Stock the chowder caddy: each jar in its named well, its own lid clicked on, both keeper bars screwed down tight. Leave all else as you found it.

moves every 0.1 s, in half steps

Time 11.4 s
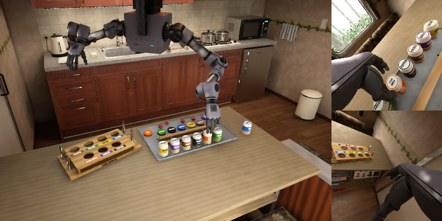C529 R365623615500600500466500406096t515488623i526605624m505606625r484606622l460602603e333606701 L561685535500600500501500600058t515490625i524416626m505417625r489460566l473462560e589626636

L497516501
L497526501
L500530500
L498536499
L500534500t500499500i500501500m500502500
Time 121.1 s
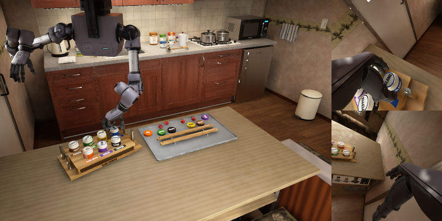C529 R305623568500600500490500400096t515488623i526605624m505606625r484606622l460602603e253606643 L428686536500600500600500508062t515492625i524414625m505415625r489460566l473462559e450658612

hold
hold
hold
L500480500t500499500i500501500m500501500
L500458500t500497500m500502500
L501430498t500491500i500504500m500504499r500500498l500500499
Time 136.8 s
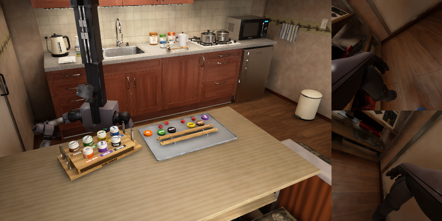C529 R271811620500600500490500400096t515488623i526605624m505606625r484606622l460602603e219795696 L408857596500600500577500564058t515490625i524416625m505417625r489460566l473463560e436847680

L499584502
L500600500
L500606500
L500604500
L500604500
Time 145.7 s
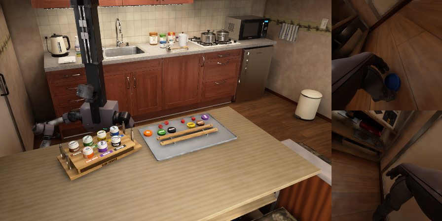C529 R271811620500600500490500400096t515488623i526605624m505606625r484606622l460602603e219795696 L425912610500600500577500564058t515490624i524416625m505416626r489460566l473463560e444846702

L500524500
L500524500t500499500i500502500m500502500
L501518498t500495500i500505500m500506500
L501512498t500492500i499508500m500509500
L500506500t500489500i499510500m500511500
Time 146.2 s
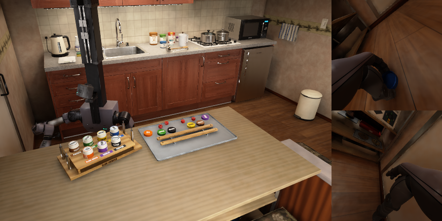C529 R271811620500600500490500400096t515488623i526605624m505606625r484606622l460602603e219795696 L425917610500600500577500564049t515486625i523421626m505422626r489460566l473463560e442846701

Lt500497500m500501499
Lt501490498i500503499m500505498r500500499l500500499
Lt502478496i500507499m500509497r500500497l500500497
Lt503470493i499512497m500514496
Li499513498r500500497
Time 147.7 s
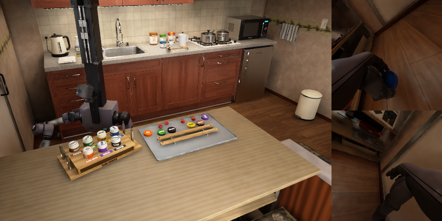C529 R271811620500600500490500400096t515488623i526605624m505606625r484606622l460602603e219795696 L409893598500600500577500564046t515484624i523423625m505424625r488459557l473461553e430850692

L490390489
L499386497t502471493r500498499l500499499
L500388500
L498390499
L498398499
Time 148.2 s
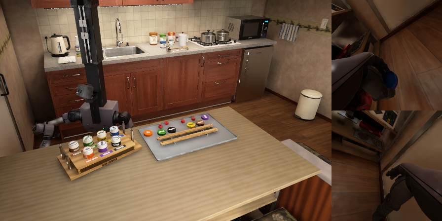C529 R271811620500600500490500400096t515488623i526605624m505606625r484606622l460602603e219795696 L408861596500600499577500564046t514484624i523423625m505423625r488457555l472460551e434848683

L501424498
L503450499
L500474500
hold
hold
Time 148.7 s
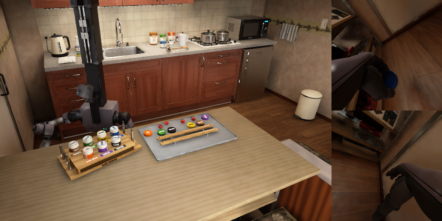C529 R271811620500600500490500400096t515488623i526605624m505606625r484606622l460602603e219795696 L408852596500600500577500564046t514484624i523423625m505423625r488457555l472460551e437846677

hold
hold
R500496500 L502498501
R500490500e499490502 L502492501e501490503
R500484500e499482502 L500484500e499482502
R500476500e499474502 L498476499e499474502
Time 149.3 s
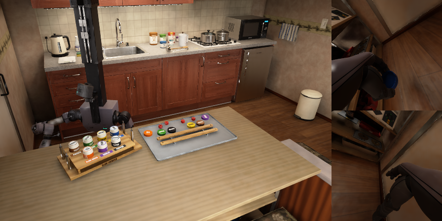C529 R271809620500600500490500400096t515488623i526605624m505606625r484606622l460602603e219793696 L408850596500600500577500564046t514484624i523423625m505423625r488457555l472460551e437844678

R500472500e500470500 L500472500t504471493e499472502
R500464500e500462500 L500464500e499464502
R500458500e500458500 L500458500e500458500
R500452500e501456498 L500450500e501456498
R500446500e501458494 L500446500e504454495
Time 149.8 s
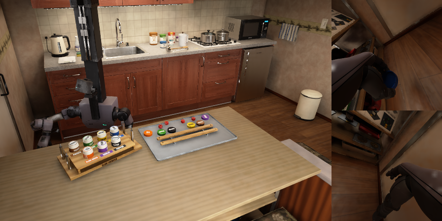C529 R271800620500600500490500400096t515488623i526605624m505606625r484606622l460602603e219783696 L408842596500600500577500564046t515484624i523423625m505424625r488457555l472460551e438835677

R501450498e501458494 L500450500e502456496
R500454500e501458498 L500454500e501456498
R500458500e500458500 L500458500e500458500
R500458500e500458500 L500458500e500458500
R500458500e500456500 L500458500e499456502
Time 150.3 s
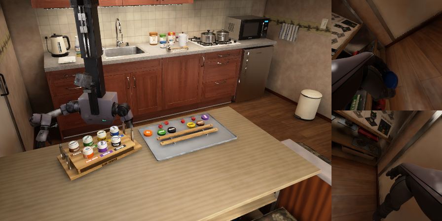C529 R271787620500600500490500400096t515488623i526605624m505606625r484606622l460602603e219772695 L408828597500600500577500564046t515484624i523423625m505424625r488457555l472460551e438823677

R500456500e499454502 L500456500e499456502
R500454500e500454500 L500456500e500456500
R500454500e501456498 L500454500e501456498
R500456500e500456500 L500456500e500456500
R500456500e500456500 L500454500e500456500
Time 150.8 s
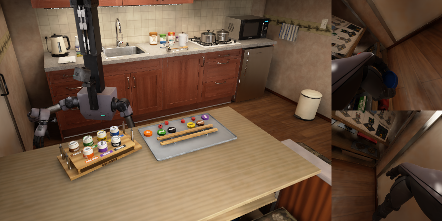C529 R271775620500600500490500400096t515488623i526605624m505606625r484606622l460602603e219761695 L408816596500600500577500564046t515484624i523423625m505424625r488457555l472460551e438812677

R500458500e500456500 L500456500e500456500
R500458500e499458502 L500458500e499458502
R500460500e499458502 L500460500e499458502
R500458500e499456502 L500458500e499458502
R500456500e500458500 L500456500e500458500
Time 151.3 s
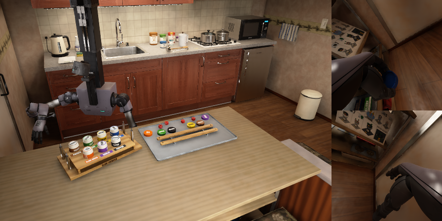C529 R271764620500600500490500400096t515488623i526605624m505606625r484606622l460602603e219749695 L408805596500600500577500564046t515484624i523423625m505424625r488457555l472460551e438801677

R500454500e501456498 L500456500e500456500
R500456500e500456500 L500456500e500456500
R500460500e499458502 L500460500e499458502
R500458500e499456502 L500458500e499458502
R500456500e500458500 L500456500e500456500
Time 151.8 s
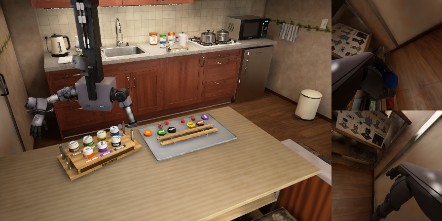C529 R271753620500600500490500400096t515488623i526605624m505606625r484606622l460602603e219738695 L408794597500600500577500564046t515484624i523423625m505424625r488457555l472460551e438789677

R500456500e500456500 L500456500e500456500
R500456500e500456500 L500454500e500456500
R500458500e500458500 L500458500e499458502
R500456500e500456500 L500456500e500456500
R500456500e500458500 L500456500e500456500
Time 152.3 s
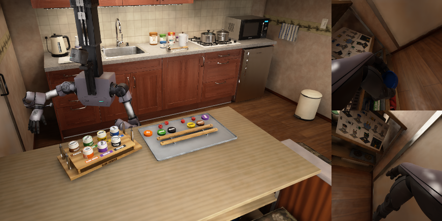C529 R271741620500600500490500400096t515488623i526605624m505606625r484606622l460602603e219727695 L408783597500600500577500564046t515484624i523423625m505424625r488457555l472460551e438778677

R500456500e500456500 L500456500e500456500
R500456500e500456500 L500456500e500456500
R500458500e500456500 L500458500e499456502
R500456500e500456500 L500456500e500456500
R500456500e500456500 L500456500e500456500
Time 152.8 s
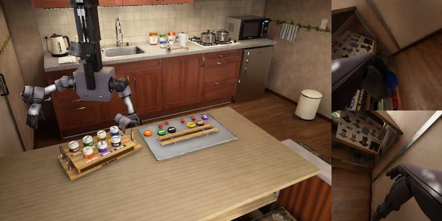C529 R271730620500600500490500400096t515488623i526605624m505606625r484606622l460602603e219715695 L408771597500600500577500564046t515484624i523423625m505424625r488457555l472460551e438767677

R500458500e500456500 L500456500e500458500
R500458500e500458500 L500456500e500458500
R500456500e500458500 L500458500e500458500
R500456500e500458500 L500458500e500458500
R500458500e500458500 L500460500t502471493m500515496e499458502
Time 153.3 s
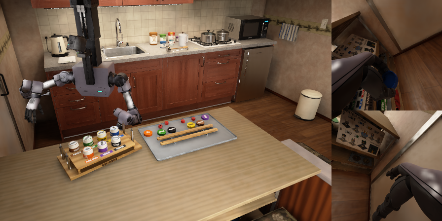C529 R271719620500600500490500400096t515488623i526605624m505606625r484606622l460602603e219704695 L408760597500600500577500564046t515484624i523423625m505424625r488457555l472460551e438756677

R500462500e500456504 L500462500e498458504
R500468500e498454508 L500468500e495458506
R500478500e499464506 L500476500e497468505
R500482500e499478502 L500482500e499478502
R500488500e500488500 L500488500e500490500
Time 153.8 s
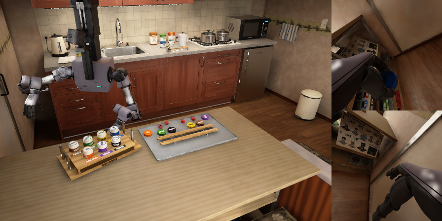C529 R271712620500600500490500400096t515488623i526605624m505606625r484606622l460602603e219695696 L408753597500600500577500564046t514484624i523423625m505423625r488457555l472460551e437747678

hold
L500498500
hold
hold
R500498500
R500494500 L500494500
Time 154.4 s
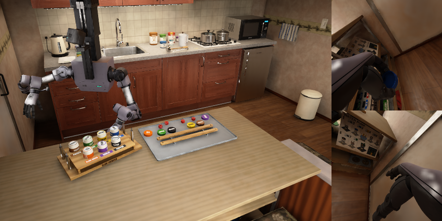C529 R271711620500600500490500400096t515488623i526605624m505606625r484606622l460602603e219694696 L408752596500600500577500564046t514484624i523423625m505423625r488457555l472460551e437746678

R500488500e500488500 L500486500e500488500
R500480500e499478502 L500478500e499478502
R500472500e499470502 L500472500e499470502
R500466500e500466500 L500468500e499466502
R500458500e500460500 L500458500e500458500
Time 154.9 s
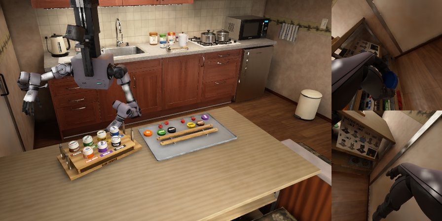C529 R271704620500600500490500400096t515488623i526605624m505606625r484606622l460602603e219689696 L408745596500600500577500564046t514484624i523423625m505423625r488457555l472460551e437740678

R500452500e501458498 L500452500e501456498
R500446500e501458494 L500446500e504454495
R500448500e501458494 L500448500e502454496
R500452500e502458496 L500452500e501454498
R500458500e500458500 L500458500e500456500
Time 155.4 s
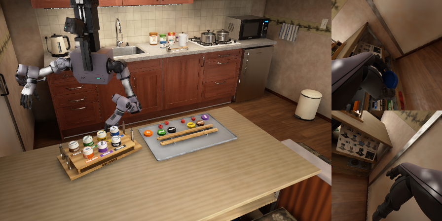C529 R271691620500600500490500400096t515488623i526605624m505606625r484606622l460602603e219678695 L408732597500600500577500564046t514484624i523423625m505423625r488457555l472460551e438729677

R500458500e500456500 L500456500e500456500
R500456500e500456500 L500456500e500456500
R500458500e500456500 L500458500e499456502
R500458500e500456500 L500458500e499458502
R500456500e500458500 L500456500e500456500
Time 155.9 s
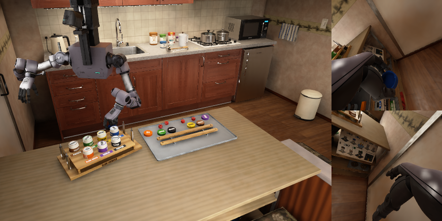C529 R271680620500600500490500400096t515488623i526605624m505606625r484606622l460602603e219667695 L408721597500600500577500564046t514484624i523423625m505423625r488457555l472460551e438718677

R500454500e500456500 L500454500e500456500
R500458500e499456502 L500458500e499458502
R500458500e500458500 L500458500t504471493e500458500
R500456500e500456500 L500456500e500456500
R500456500e500456500 L501456498e500456500
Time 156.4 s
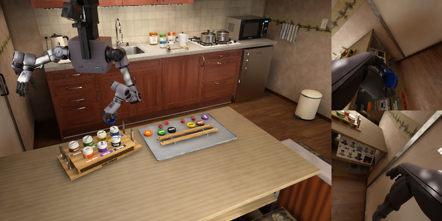C529 R271669620500600500490500400096t515488623i526605624m505606625r484606622l460602603e219655695 L408710596500600500577500564046t515484624i523423625m505424625r488457555l472460551e438706677

R500460500e499458502 L500460500e499458502
R500456500e501458498 L500456500e500456500
R500454500e500456500 L500454500e500456500
R500458500e500456500 L500458500e499458502
R500456500e500458500 L500458500e500458500
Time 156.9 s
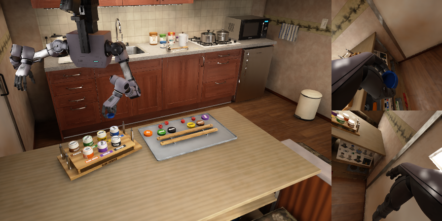C529 R271658620500600500490500400096t515488623i526605624m505606625r484606622l460602603e219644695 L408699596500600500577500564046t515484624i523423625m505424625r488457555l472460551e438695677

R500458500e500458500 L500458500e500458500
R500456500e500456500 L500454500e500456500
R500458500e499456502 L500458500e499456502
R500454500e500456500 L500454500e500456500
R500458500e500456500 L500458500e499458502
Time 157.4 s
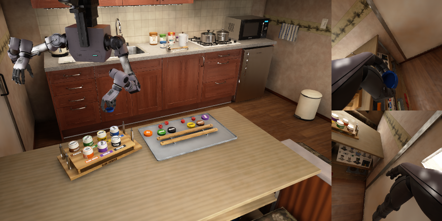C529 R271646620500600500490500400096t515488623i526605624m505606625r484606622l460602603e219633695 L408687596500600500577500564046t515484624i523423625m505424625r488457555l472460551e438684677

R500456500e500456500 L500454500e500456500
R500458500e500456500 L500458500e499456502
R500456500e500456500 L500456500e500456500
R500458500e500458500 L500458500e499458502
R500456500e500456500 L500456500e500456500
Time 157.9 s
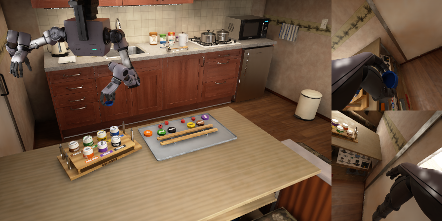C529 R271635620500600500490500400096t515488623i526605624m505606625r484606622l460602603e219621695 L408676596500600500577500564046t515484624i523423625m505424625r488457555l472460551e438673677

R500456500e500456500 L500458500e500458500
R500458500e500456500 L500458500e500458500
R500460500e499458502 L500460500e499458502
R500464500e500456504 L500464500e497458505
R500472500e499460506 L500472500e497464507
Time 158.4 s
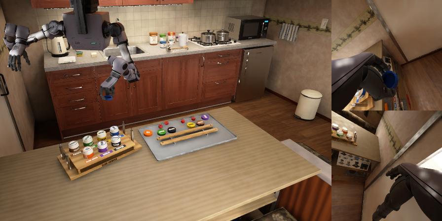C529 R271626620500600500490500400096t515488623i526605624m505606625r484606622l460602603e219610695 L408667596500600500577500564046t515484624i523423625m505424625r488457555l472460551e438661677

R500480500e500472504 L500480500t502470492i499515497e498476504
R500488500e499486502 L500486500e499486502
R500494500
hold
hold
hold
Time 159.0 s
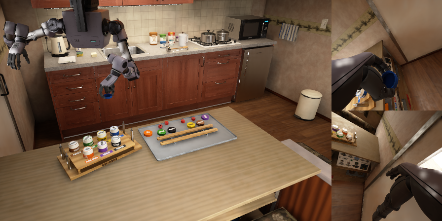C529 R271623620500600500490500400096t515488623i526605624m505606625r484606622l460602603e219606696 L408664596500600500577500564045t514484624i523423625m505423626r488457555l472460551e437658678

L505494494500494500500
L509490486500486500500
L510490483500474500500
L508490484500466500500
L507490486500462500500
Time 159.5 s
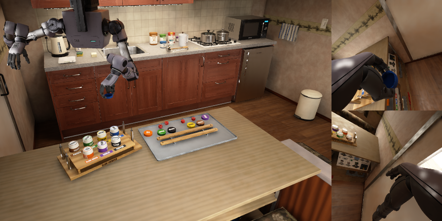C529 R271623620500600500490500400096t515488623i526605624m505606625r484606622l460602603e219606696 L410662594500600500568500573045t514484624i523423625m505423626r488457555l472460551e435658677

L508488484498460499500
L509490485498458499500
L509490485501460498500
L509490485501460498500
L508490484500460500500
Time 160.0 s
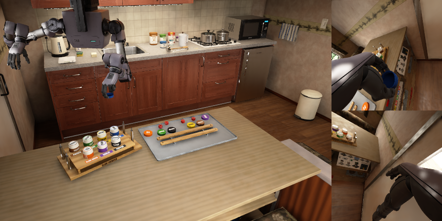C529 R271623620500600500490500400096t515488623i526605624m505606625r484606622l460602603e219606696 L412659589500600500534500594045t514484624i523423625m505423626r488457555l472460551e421661674

L507490486500462500500
L507490486501466498500
L507490486501476498500
L509490486500486500500
L509494491
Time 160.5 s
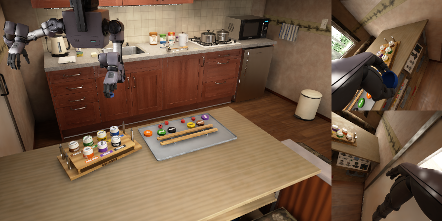C529 R271623620500600500490500400096t515488623i526605624m505606625r484606622l460602603e219606696 L414657586500600500510500600045t514484624i523423625m505423626r488457555l472460551e412660670

hold
hold
L500500500499500497500
hold
hold
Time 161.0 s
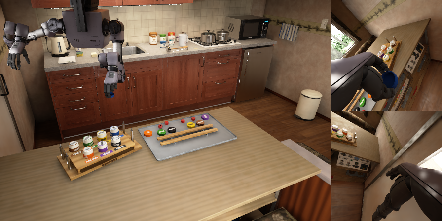C529 R271623620500600500490500400096t515488623i526605624m505606625r484606622l460602603e219606696 L414657585501600500509500600045t514484624i523423625m505423626r488457555l472460551e412660670

Lt504471493i499515497 B501501500
B505503504
B513507512
B523512521
B532517529
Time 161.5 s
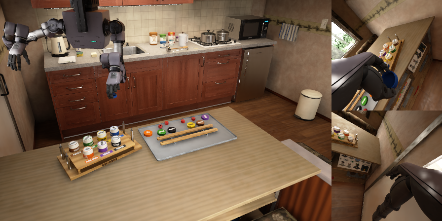C529 R276623613500600500493500400096t515488623i526605624m505606625r484606622l460602603e222606687 L420657582501600500506500600045t515484624i523423625m505424626r488457555l472460551e415660667

B540522536
B546526542
B553530549
B557533553
B560535556
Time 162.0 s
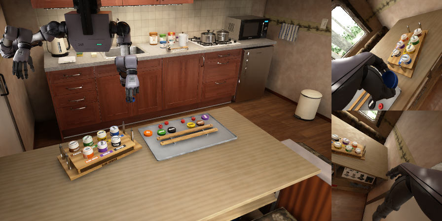C529 R305623576500600500509500400096t515488623i526605624m505606625r484606622l460602603e239606641 L452657568501600500490500600045t515484624i523423625m505424626r488457555l472460551e434660651

B562536557
B561536557
B560536556
B558534554
B553530549
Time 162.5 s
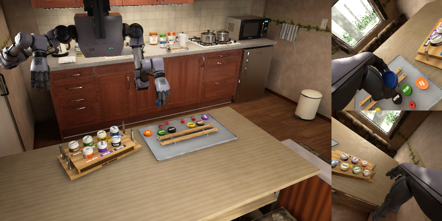C529 R350623536500600500529500404096t515488623i526605624m505606625r484606622l460602603e273606586 L496657558501600500470501595045t515484624i523423625m505424626r488457555l472460551e461660636

B547527543
B540523537
B533518531
B524513522
B515508514
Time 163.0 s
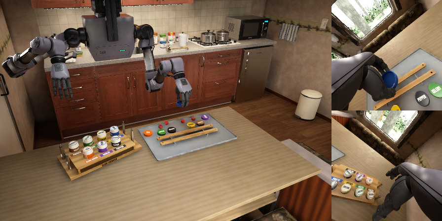C529 R382623516500600500541500409096t515488623i526605624m505606625r484606622l460602603e299606556 L524657557501600500458500591045t515484624i523423625m505424626r488457555l472460551e480660629

Lt502471493i499515498
hold
hold
hold
hold
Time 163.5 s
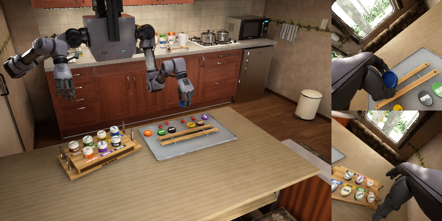C529 R384623515500600500542500409096t515488623i526605624m505606625r484606622l460602603e301606554 L526657557501600500458500591045t514484624i523423626m505423626r488457555l472460551e481660629

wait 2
Rr501490501l500498501
Rr504458494l505476507
Rr505436467l511447495
Rr504447447l512439468
Rr501475456l508459453
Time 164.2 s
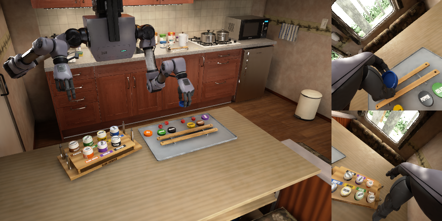C529 R385623515500600500542500409096t515488623i526605624m505606625r489543593l471550599e301606554 L526657557501600500458500591045t514484624i523423626m505423626r488457555l472460551e481660629

Rr500495477l502487464
Rr500499493l499501484
Rr500500495l500501494
R502500501r500501496l500500496
R506502501502500496500
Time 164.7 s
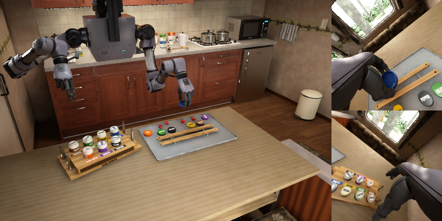C529 R385623515500600500542500409096t515488623i526605624m505606625r489539567l473537561e302606554 L526657557501600500458500591045t514484624i523423626m505423626r488457555l472460551e481660629

R515504505505502489500
R525504507509504482500
R537504511515506474500
R548504516518508466500
R555504519523512460500
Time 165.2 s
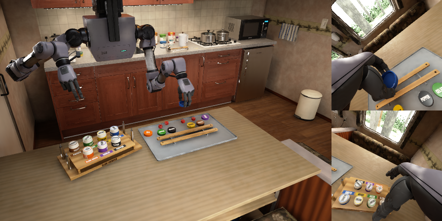C529 R393624518518598509538501408096t515488623i526605624m505606625r489540566l473537560e303610554 L526657557501600500457500591045t514484624i523423626m505423626r488457555l472460551e481660629

R563500521528514454500
R569492522536516446500
R573484523543518441500
R574476522550522435500
R569468517558526432500
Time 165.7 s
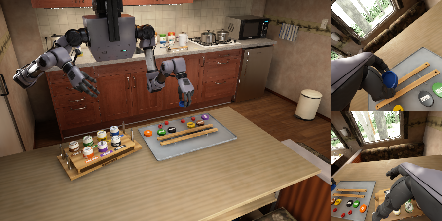C529 R414619525569565533526520406096t515488623i526605624m505606625r489540566l473537560e308622557 L526657557501600500457500591045t514484624i523423626m505423626r488457555l472460551e481660629

R566458511570530427500
R555450500579532422500
R540446486586534421500
R525446470597534415500
R506446454606534411500
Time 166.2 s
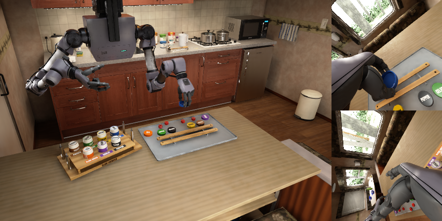C529 R427602521594477524533565431096t515488623i526605624m505606625r489540566l473537560e316637566 L526657557501600500457500591045t514484624i523423626m505423626r488457555l472460551e481660629

R485444438618532401500
R456438429625524389500
R437436428620512382500
R424440436605502386500
R421448443591496391500
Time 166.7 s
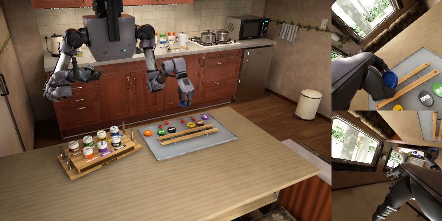C529 R410584501533419451590542491096t515488623i526605624m505606625r489540566l473537560e329652580 L526657557501600500457500591045t514484624i523423626m505423626r488457555l472460551e481660629

R420466445585490394500
R429494444581484399500
R442522444583478400500
R461548446585474401500
R486566456585470405500
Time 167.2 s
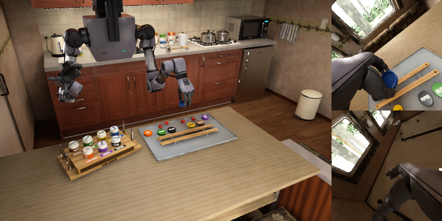C529 R394588486492461408592462508096t515488623i526605624m505606625r489540566l473537560e346660588 L526657557501600500458500591045t514484624i523423626m505423626r488457555l472460551e481660629

R513586464591464406500
R540608472601458404500
R567630481611456404500
R576636494614462417500
R574634508616470429500
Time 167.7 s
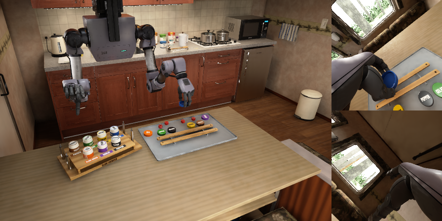C529 R409625480534551421532415458096t515488623i526605624m505606625r489540566l473537560e364663593 L526657557501600500457500591045t514484624i523423626m505423626r488457555l472460551e481660629

R563620521610478441500
R558608532604486448500
R556598542603492456500
R548586549596496466500
R532570548584498482500
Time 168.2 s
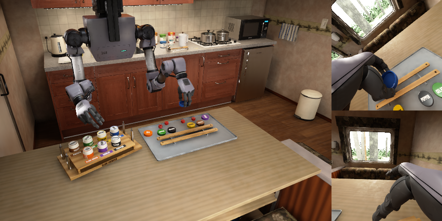C529 R424652492567573486511471405096t515488623i526605624m505606625r489540566l473537560e370663592 L526657557501600500457500591045t514484624i523423626m505423626r488457555l472460551e481660629

R511558543565496502500
R484542530540492523500
R453526515514484544500
R430510502495478557500
R426498494485478555500
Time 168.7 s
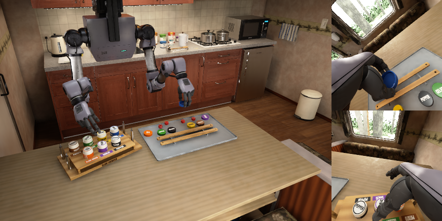C529 R414660498542590508524497403096t515488623i526605624m505606625r489540566l473537560e369662585 L526657557501600500458500591045t514484624i523423626m505423626r488457555l472460551e481660629

R430492489483480550500
R436488490486482544500
R444486491488484539500
R454488494492486531500
R462490495494490526500
